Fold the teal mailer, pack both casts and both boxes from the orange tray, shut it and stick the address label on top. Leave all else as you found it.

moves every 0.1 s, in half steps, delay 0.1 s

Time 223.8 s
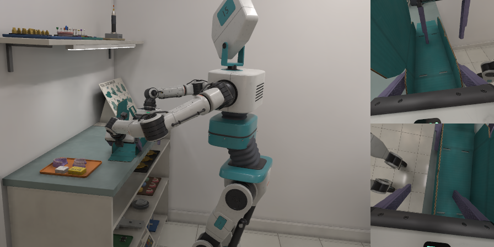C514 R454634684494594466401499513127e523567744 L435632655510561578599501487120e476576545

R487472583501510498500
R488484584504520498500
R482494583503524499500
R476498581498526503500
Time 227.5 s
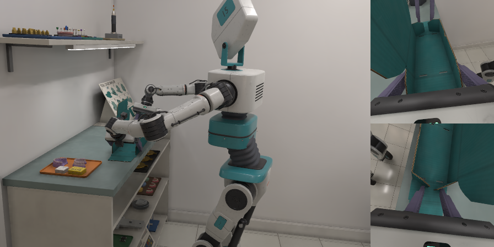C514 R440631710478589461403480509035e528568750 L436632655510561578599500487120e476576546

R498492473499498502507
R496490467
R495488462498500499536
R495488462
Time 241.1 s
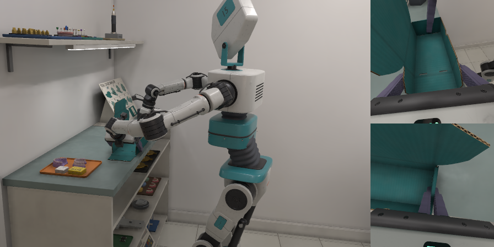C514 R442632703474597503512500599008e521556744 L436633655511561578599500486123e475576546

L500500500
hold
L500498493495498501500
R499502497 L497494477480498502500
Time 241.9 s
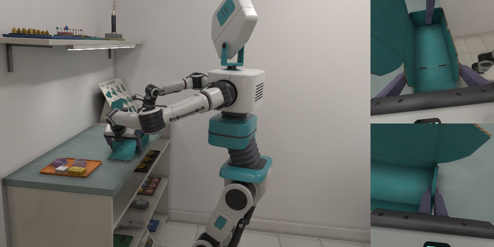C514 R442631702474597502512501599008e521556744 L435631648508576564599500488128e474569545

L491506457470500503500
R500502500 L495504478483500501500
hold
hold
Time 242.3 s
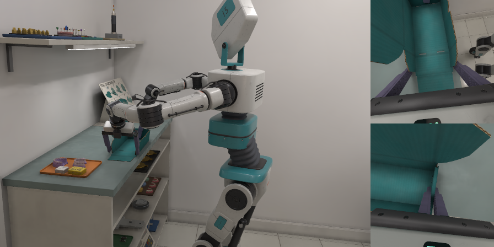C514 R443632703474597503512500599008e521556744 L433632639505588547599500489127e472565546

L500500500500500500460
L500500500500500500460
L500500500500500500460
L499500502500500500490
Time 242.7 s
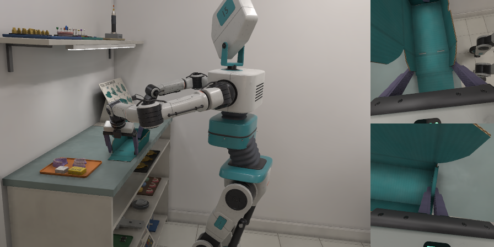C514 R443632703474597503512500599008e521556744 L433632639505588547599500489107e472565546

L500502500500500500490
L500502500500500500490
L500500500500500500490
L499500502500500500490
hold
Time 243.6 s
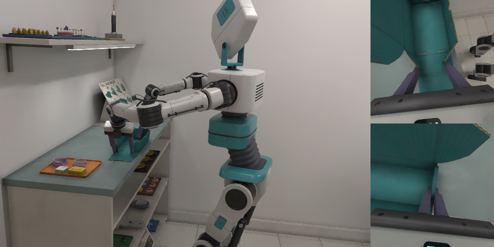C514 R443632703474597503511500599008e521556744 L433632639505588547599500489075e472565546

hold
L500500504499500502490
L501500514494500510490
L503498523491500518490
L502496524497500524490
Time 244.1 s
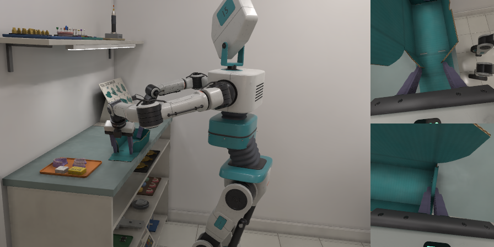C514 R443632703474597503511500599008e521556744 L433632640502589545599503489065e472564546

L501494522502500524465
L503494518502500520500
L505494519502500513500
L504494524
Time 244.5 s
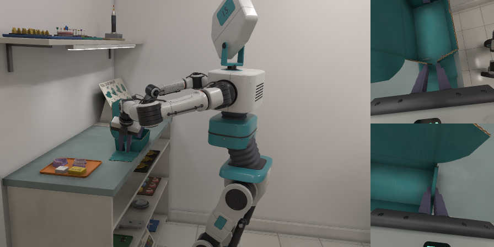C514 R443631703474597503511500599008e521556744 L433631644488589544598518489023e472564546

L505490531502502501512
L503488534e484496526
L505486538502500501536e483492527
L504488540
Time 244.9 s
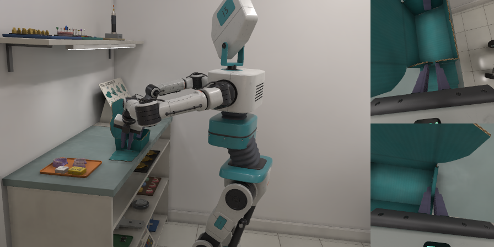C514 R443632703474597503511500599008e521556744 L434629650485588544597522488020e469564550

L503490537501500498535
L502494532
L501498522
L501500510
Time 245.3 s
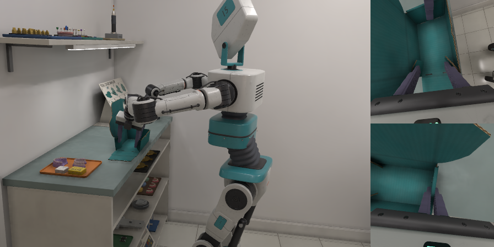C514 R443632703474597503512500599008e521556744 L435627658485588544597522489073e466563556

hold
hold
L501492498500500500490
L503470490500500500490
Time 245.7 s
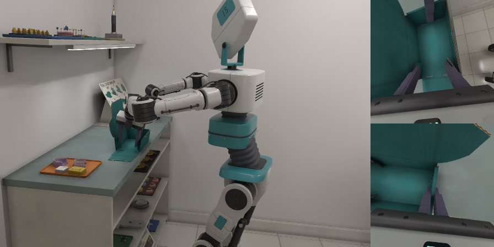C514 R443632703474597503512500599008e521556744 L435627659485588544597522489073e466564557

L504450482
L505444477
L506452466500500500540
L507470443500500500540
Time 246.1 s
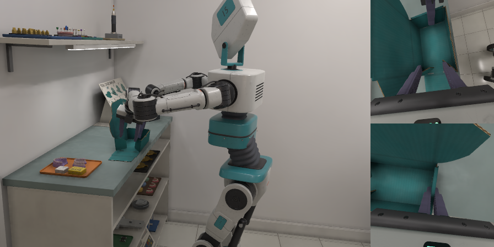C514 R443631703474597503511500599008e521556744 L436618656485588545597522489063e467560553

L505488423498500499540
L497496416496500495524
L492502418493500489500
L485512421488498481500
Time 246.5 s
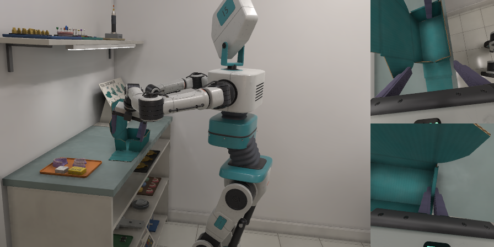C514 R443632703474597503511500599008e521556744 L436614641485589544597522489128e474557542

L482524426486498477500
L478540440488500477500
L482542456492500479500
L491526480
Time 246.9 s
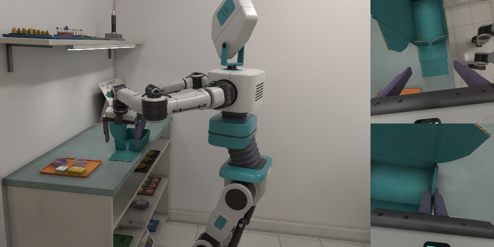C514 R443631703474597503511500599008e521556744 L433617626497593537599508488128e476558539

L499508495
L500500500
hold
L500516500
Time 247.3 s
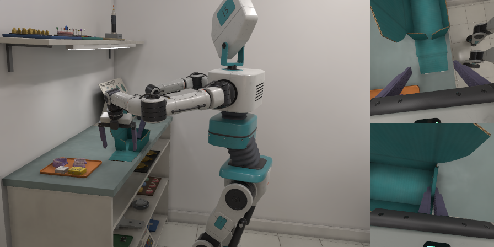C514 R443632702474597503511500599008e521556744 L432622622504594535599500488128e475558540

L505556496
L508574495e504514498
L504552498
L500524500
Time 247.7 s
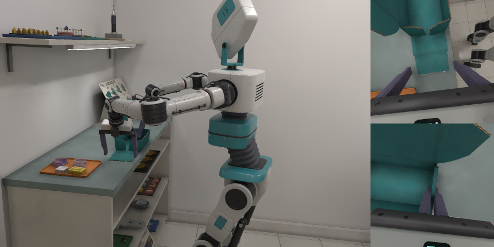C514 R443631703474597503511500599008e521556744 L433631622504594534599500488128e476561540

L500516500
L500514500
hold
L500510500500498500471
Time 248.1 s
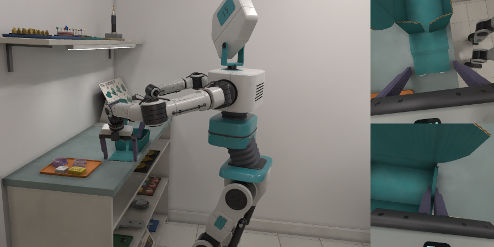C514 R443632703474597503511500599008e521556744 L433635622504594535599500488128e476561540

hold
hold
hold
hold
hold
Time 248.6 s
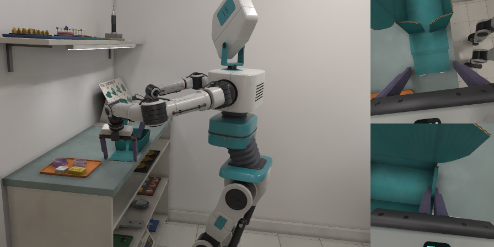C514 R443631703474597503512500599008e521556744 L433635622504594535599500489127e476561540

hold
L500510500498500499500
L500508500498500499492
L500492500497500501500
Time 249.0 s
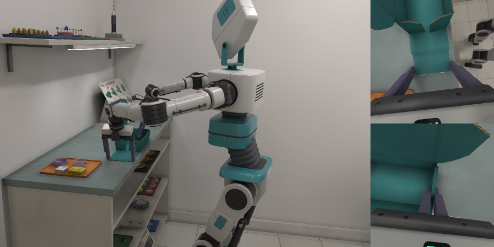C514 R443631703474597503511500599008e521556744 L433635622504594534599500489106e476561540

L501470503496500500500
L502444513487502499500
L503430523476502502500
L504430533468500502500
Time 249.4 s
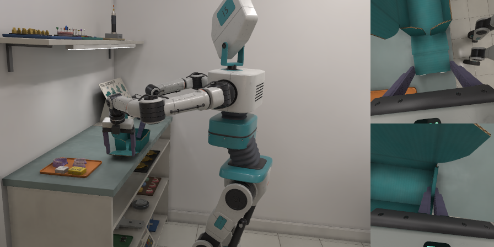C514 R443631703474597503511500599008e521556744 L433627623503596526599500489106e474560542

L505434543467500504500
L505444545470500503500
L504456547473500502500
L505474534483500501500
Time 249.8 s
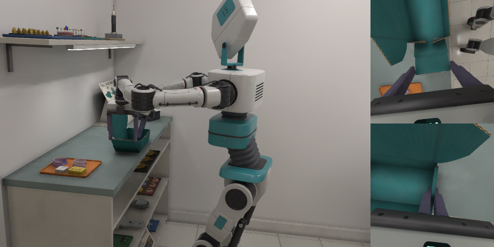C514 R443631703474597503511500599008e521556744 L434614631500600502599500489106e464553559

L503490518495500501522
hold
L500500504
hold
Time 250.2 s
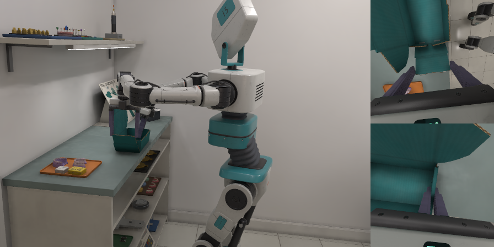C514 R443631703474596503511500599008e521556744 L434611634500600495599500489106e461551567

hold
hold
hold
hold
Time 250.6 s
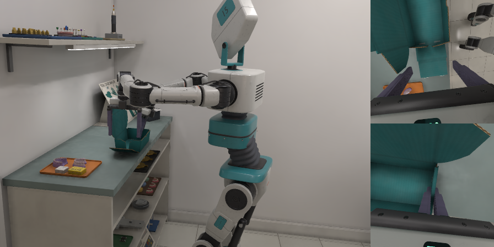C514 R443631703474597503512500599008e521556744 L434611635499600496599500489128e461551567

L499502497
L497498482505500499500e509494473
L495494462513500498500
L493492449515500498500
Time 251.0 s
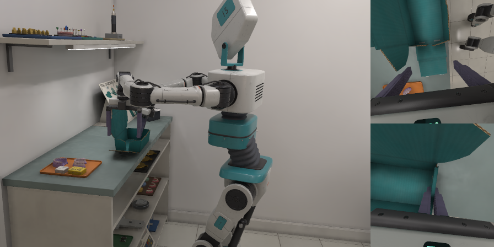C514 R443631703474596503511500599008e521556744 L434611633500600498599500489128e462550565

L494494445517500499460
L497504435523500497460
L497514423526498495460
L499512443520466491460
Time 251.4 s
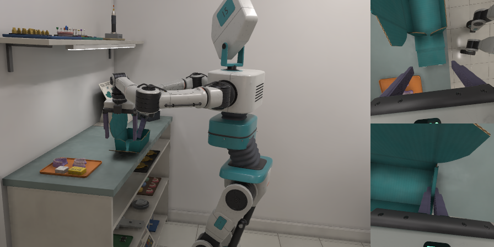C514 R443631703474596503511500599008e521556744 L433611619501599515599500489105e469552548

L499504478507424485460
L500502500498404480460
L500500500497400477460
L498500499497398477460e497490501
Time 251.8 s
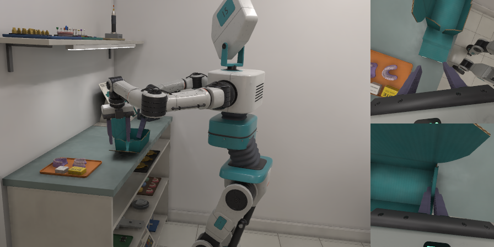C514 R443631702474596503511500599008e521556744 L433612614502598521589489543054e476554539

L500500500497398477460
L501500503496398479474
L500504500498402480500
L502528489511434490500
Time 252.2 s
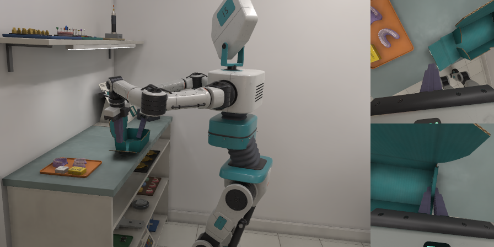C514 R443631702474596503511500599008e521556744 L433612614502598520532480593000e476552539

L503558476524474503500
L504550479522496506500
L502520492
hold
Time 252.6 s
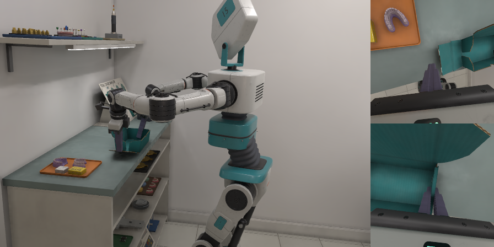C514 R443631702474597503511500599008e521556744 L433621610497594533512468594000e483555531

L500500500
hold
hold
L499542513508500514500
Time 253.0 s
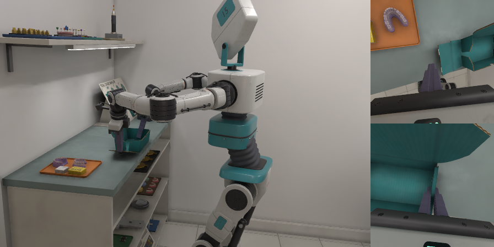C514 R443631703474596503511500599008e521556744 L433621610497594533513468594000e484555531

L499574528512502526500
L504544535510502525500
L506490541505500519540
L505454550494498513540
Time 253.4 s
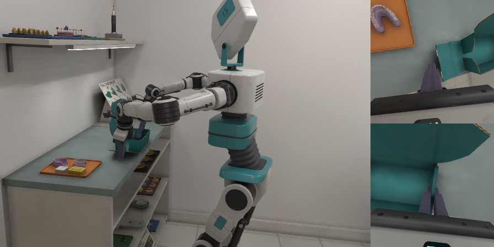C514 R443631703474596503511500599008e521556744 L434630615485591539518464592000e487557528

L506438555487496506540
L507446558483496501540e441488558
L504462547480496502540e443484559
Re500496500 L503474542490498501522
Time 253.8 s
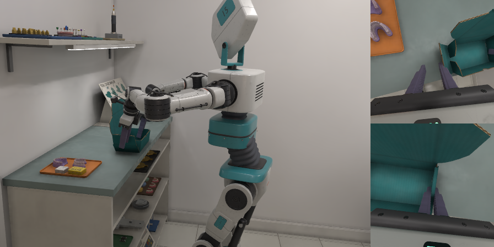C514 R443631703474596503512500599008e521556744 L435617627478593529518475595050e479556536

L503482542501500498500
L502492555515504498500
L503502568530508497500
L504514570535510496500
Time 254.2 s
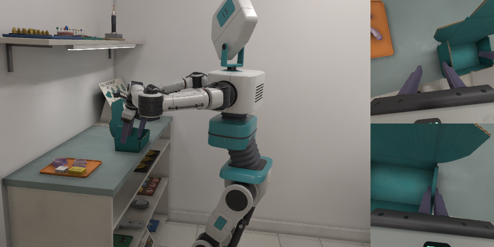C514 R442631703474596503512500599008e521555744 L436614638479592534519470594062e472555543

L503520568533508496500
L505522569514504499500
L508522568493498503500
L510530546477494503500
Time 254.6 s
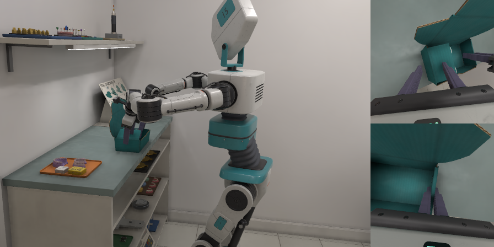C514 R443631703474596503512500599008e521555744 L437619652482586549522455587062e471560546

L507538516466490503500
L503538495462490505500
L501534487464490506500
L500532481466490505500
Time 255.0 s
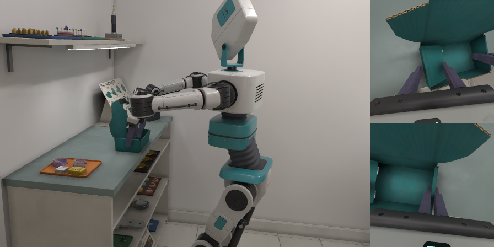C514 R443631703474596503512500599008e521555744 L438626656477594526517478596062e463560562

L499526478470492503500
L498520480476494502500
L498516485483496501500
L499510490492498502500
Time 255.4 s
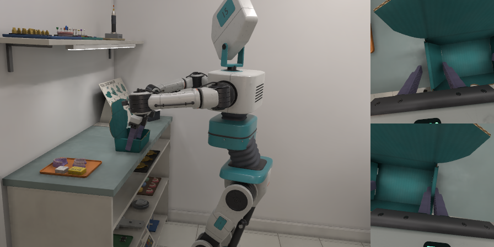C514 R443631703474596503512500599008e521555744 L438631652475597505512498599062e460559573

hold
hold
L500500500500500500460
L500500500500500500460
